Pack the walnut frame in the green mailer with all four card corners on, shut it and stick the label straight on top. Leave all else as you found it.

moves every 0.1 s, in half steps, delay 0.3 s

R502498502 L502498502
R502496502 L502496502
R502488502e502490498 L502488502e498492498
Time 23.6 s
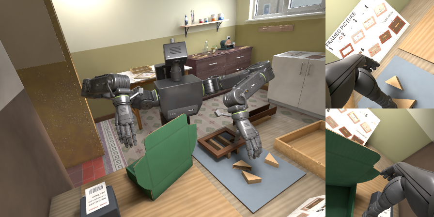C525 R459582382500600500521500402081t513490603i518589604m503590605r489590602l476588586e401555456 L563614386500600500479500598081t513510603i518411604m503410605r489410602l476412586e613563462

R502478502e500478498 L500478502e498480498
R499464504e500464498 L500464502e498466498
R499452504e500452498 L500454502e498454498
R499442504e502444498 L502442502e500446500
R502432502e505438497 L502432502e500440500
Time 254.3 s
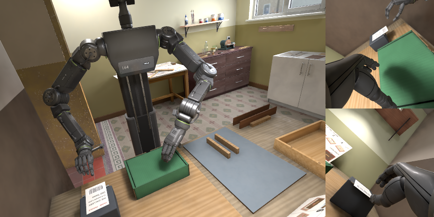C525 R406622383534557426524418448026t513520605i517559605m504559605r490560603l477561592e348562463 L492617396495600504576501565081t512511603i517411604m503410606r489410602l477413586e546560473

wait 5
R505506495494502499500 Lt500495501i500505501m500506499r500506500l500504502
R509516487489500496500 Lt500489501i500511501m500511499r500512500l500509504
R513526476483500493500 Lt500489501i500512501m500512500r500512500l500510505
R516532471480500490500 Lt500487500i500512500m500513500r500512500l500511503
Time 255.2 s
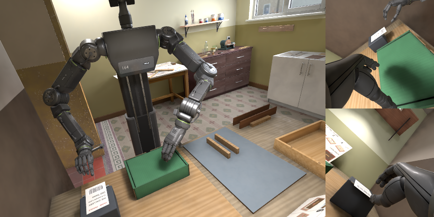C525 R406622383534557426524418448026t513520605i517559605m504559605r490560603l477561592e348562463 L492617396496600503578501563081t512511603i517411604m503410606r489410602l477413586e546559473

R519532467480500490500 Lt500488500i500511500m500513501r500512500l499510501
R519528467483500493500 Lt500488500i500511500m500512500r500512500l500505500
R518518469489500496500 Li500503500m500502500r500506500l500502499
R516510473 Lt500499500i501501500m500501500r500501500
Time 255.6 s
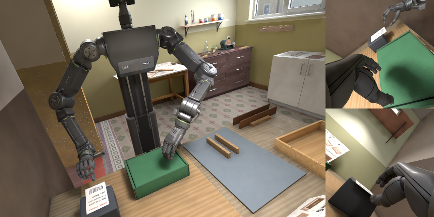C525 R408626379536549420520413456026t513520605i517559605m504559605r490560603l477561592e354568461 L492617396496600503578501563058t512496604i517426605m503426605r489425602l477428592e546559473

R515504474 Lt501500500i500501500m500501500r500501500l500502500
R513502476 Lt501489498i500508499m500505499
Lt500499500i500502500m500502500
Lt500493500i500504500m500503500
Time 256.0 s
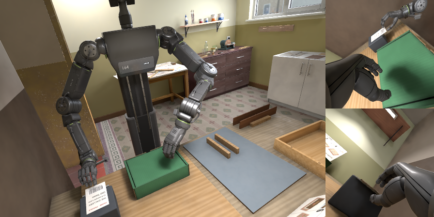C525 R411629373538542418517409461026t513520605i517559605m504559605r490560603l477561592e364574457 L492617396496600503578501563044t512488605i518432605m503432605r489433602l477432591e546559473

R502498498 Lt499504500i500498500m500500501
Lt500502500
Lm500499500
hold
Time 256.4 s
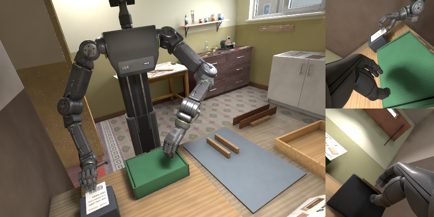C525 R412629371537543418517409461026t513520605i517559605m504559605r490560603l477561592e366575455 L492617396496600503578501563034t513483604i517437605m503436605r489434602l477433592e546559473

Rt500506500i500496500m500496500r500494500l500495500
hold
Rt500506500i500496500m500496500r500494499l500495500
Rt500505500i500496500m500495500r500494499l500495500
Rt500505500i500496500r500494500l500495500
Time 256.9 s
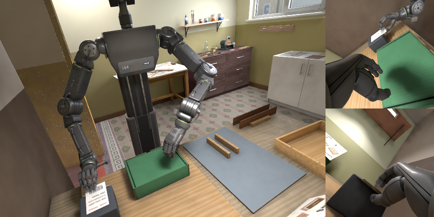C525 R412629370537543418517410461019t513524605i517556605m504556605r490555603l477557592e366575455 L492617396496600503578501563038t513485604i517435605m503435605r489434602l477433592e546559473

Rt500505500i500496500m500495500l500495500
Rt500505500i500495500m500495500r500495500l500495500
Rt500505500i500495500m500495500r500495500l500495500
Rt500506500i500495500m500495500r500495500l500495500
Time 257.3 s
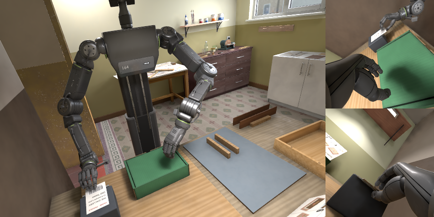C525 R412629370537543418517410461010t513529605i517552605m504552605r490549602l477552592e366575455 L492617396496600503578501563038t513485604i517435605m503435605r489434602l477433592e546559473

Ri500495500m500495500r500496500l501495500
Rt500502499i500495500m499500500r500499499
Rt500507497i500498499m500499499r500498499l500497500
Rt501515494i500495497m500497498r500497499l500498500
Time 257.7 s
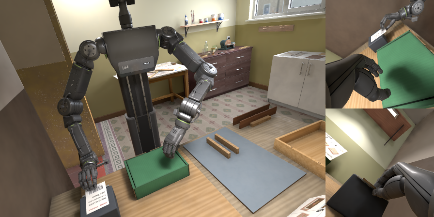C525 R412629370537543418517409461000t513534605i517547606m504547606r489545603l476546592e366575455 L492617396496600503578501563038t513485604i517435605m503435605r489434602l477433592e546559473

Rt502520492i499492496m501495497
Rt502519492i499491496m500494497r501496498
Rr501495498
Ri500490496
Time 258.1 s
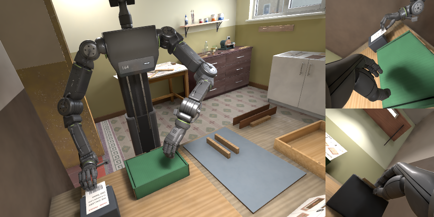C525 R412629370537542417517409461000t512536604i518546605m503546605r489545603l477543592e366575455 L492617396496600503578501563038t513485604i517435605m503435605r489434602l477433592e546559473

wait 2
R496492507
R495484513
R492474519
R489466526
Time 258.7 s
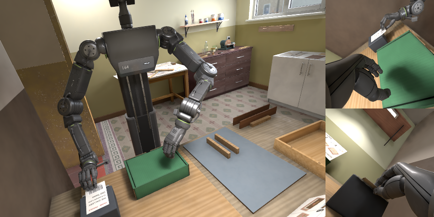C525 R412629370537542417518409462000t512537604i518546605m503546605r489545603l477542592e366575455 L492617396496600503578501563038t513485604i517435605m503435605r489434602l477433592e546559473

R488458530
R488450530
R487436532t502515493m501494497e444458517
R491424533e440450516
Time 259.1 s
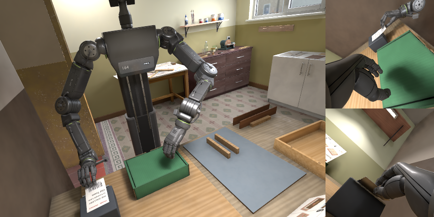C525 R411626372537543418518410461000t513537604i518546605m503546605r489542602l477542592e362573457 L492617396496600503578501563038t513485604i517435605m503435605r489434602l477433592e546559473

R511418539e445452518
R538422542
R578442546
R611466547498500500500
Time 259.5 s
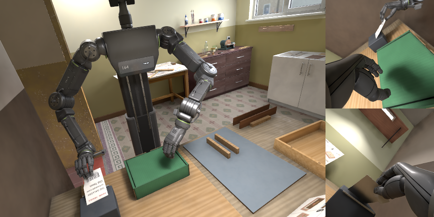C525 R409617377537543418518410461000t513538604i518546605m503546605r490540601l477542592e353567461 L492617396496600503578501563038t513485604i517435605m503435605r489434602l477433592e546559473

R633482547
R642490545e571566522
R644492545t502515494i498489495e580566520
R644492545498500500500e588564520
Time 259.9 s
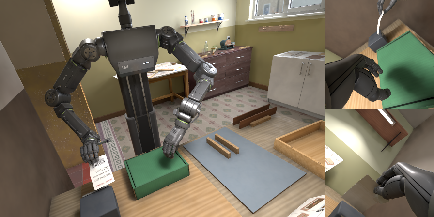C525 R418607384537543418517410461000t513538604i518546605m503546605r490540601l477542592e350565465 L492616396496600503578501563038t513485604i517435605m503435605r489434602l477433592e546559473

R644494547e596562521
R640494546500500500500e602556522
R634494545e600548520
R621496538500500500500e595538517
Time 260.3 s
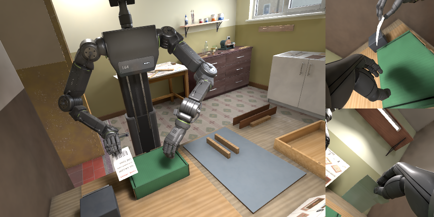C525 R441606391536542417517409461000t512538604i517546605m503546605r490540601l477542592e362576469 L492617396496600503578501563038t513485604i517435605m503435605r489434602l477433592e546559473

R590506530e576526509
R555518519e553516500
R524518511
hold
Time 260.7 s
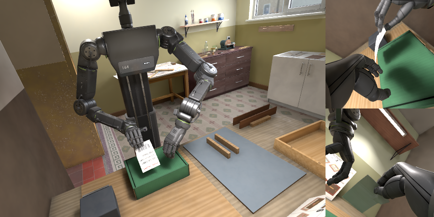C525 R463605398536542417517409461000t512538604i516546605m503546605r490540601l477542592e378584472 L493617396496600503578501563038t513485604i517435605m503435605r489434602l477433592e546559473

R502504502
hold
hold
hold
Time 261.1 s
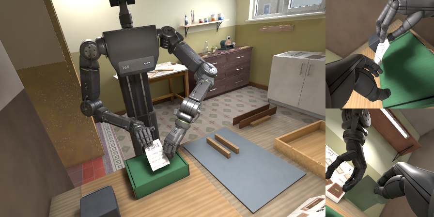C525 R470608400536542417517409462000t512538604i516546605m503546605r490540601l477542592e385586473 L493617396496600503578501563038t513485604i517435605m503435605r489434602l477433592e546559473

hold
hold
R496500501
hold
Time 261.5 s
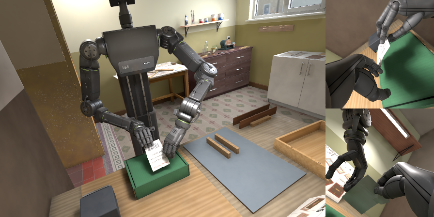C525 R471608400536542417517409461000t512538604i516546605m503546605r490540601l477542592e385586472 L493617396496600503578501563038t513485604i517435605m503435605r489434602l477433592e546559473

hold
hold
R500498502t502514494
hold
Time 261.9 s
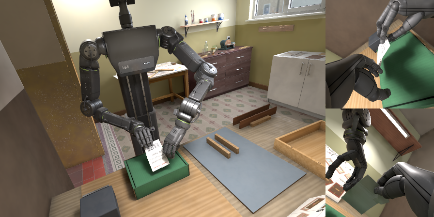C525 R470608400536542417517409461000t512538604i516546605m503546605r490540601l477542592e384586472 L493617396496600503578501563038t513485604i517435605m503435605r489434602l477433592e546559473

hold
R495512505
R492524509500498500500
R489534514
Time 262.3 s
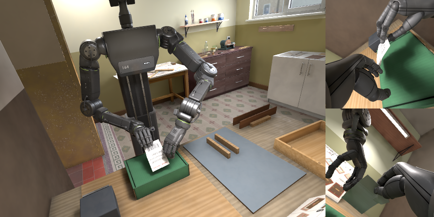C525 R470608400536542417517409461000t512538604i516546605m503546605r490540601l477542592e384586472 L493617396496600503578501563038t513485604i517435605m503435605r489434602l477433592e546559473

R491534516
R490532518
R492532519
R492532519
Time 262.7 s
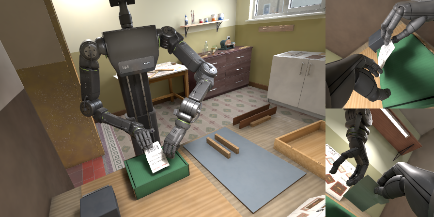C525 R469612401537542417517409461000t512538604i516546605m503546605r490540601l477542592e384586472 L493617396496600503578501563038t513485604i517435605m503435605r489434602l477433592e546559473

R492534519
R490534518
R490534520
R492532521
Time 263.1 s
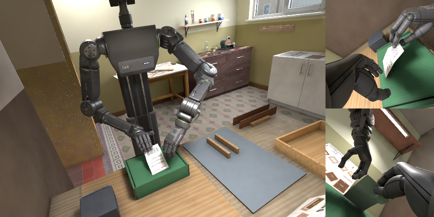C525 R468617404537542417517409461000t512538604i516546605m503546605r490540601l477542592e385586473 L493617396496600503578501563038t513485604i517435605m503435605r489434602l477433592e546559473

R492530519
R493528515
R493524513
R496516509
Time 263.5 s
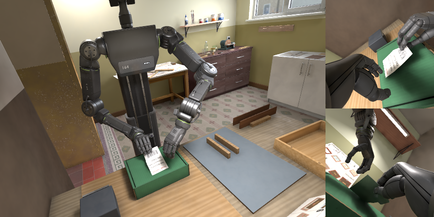C525 R467623407537542417517409462000t512538604i516546605m503546605r490540601l477542592e386586473 L493617396496600503578501563038t513485604i517435605m503435605r489434602l477433592e546559473

hold
hold
Rt501513495
hold
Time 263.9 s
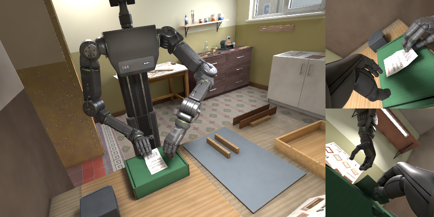C525 R466626408537542417517409462000t512538604i516546605m503546605r490540601l477542592e387587474 L493617396496600503578501563038t513485604i517435605m503435605r489434602l477433592e546559473

hold
L482506496
L463512491
L440520484500502500500
